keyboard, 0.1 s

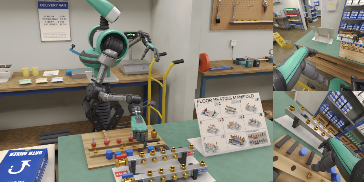R 34 642 1124, 0 100 -1, 30 -1 -95, 43, tips 15 7 125, 15 85 125, 6 44 74, -9 40 66, -21 39 59. L 97 356 1846, -25 84 -47, -86 3 52, 96, tips 15 12 123, 21 -106 124, 4 -106 125, -13 -107 122, -28 -104 102. Base. Camera 724, 0 31 95, 100 -1 0

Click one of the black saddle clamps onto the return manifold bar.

R> f1 z2
